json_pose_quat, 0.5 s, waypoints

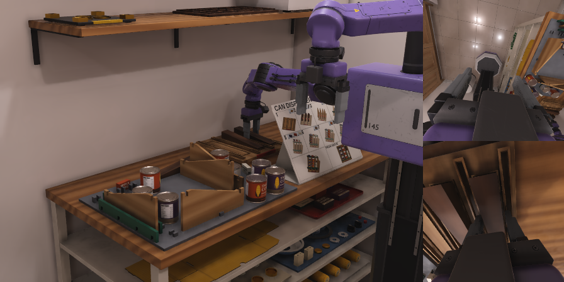R -162 -779 920, 0 0 -100, -100 0 0, 50. L 489 -17 1288, 0 0 -100, 0 -100 0, 94. Base. Camera 1481 620 1599, -67 -67 -31, -71 70 1
{"right": {"position": [-0.162, -0.779, 0.920], "rotation": [0.002, -0.709, 0.706, -0.001], "gripper": 0.050}, "left": {"position": [0.489, -0.017, 1.288], "rotation": [0.000, -1.000, 0.000, 0.000], "gripper": 0.094}, "base": [0.000, 0.000, 0.000]}

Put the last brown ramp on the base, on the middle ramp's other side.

{"right": {"position": [-0.148, -0.777, 0.965], "rotation": [0.002, -0.685, 0.729, -0.001]}}
